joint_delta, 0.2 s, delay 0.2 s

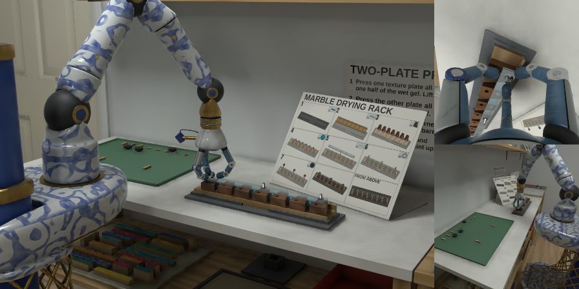R joints 6 33 -24 119 24 34 -40, 417 -177 56, 0 0 -100, 99 -12 0, 29, tips 0 -23 133, 20 12 133, -19 11 133. Torso joints 533. Base. Camera -942 -1125 597, 80 54 -26, 56 -83 -1

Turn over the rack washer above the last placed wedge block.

R500499500501500500500489t500507500i496497500m504498500 B500500500
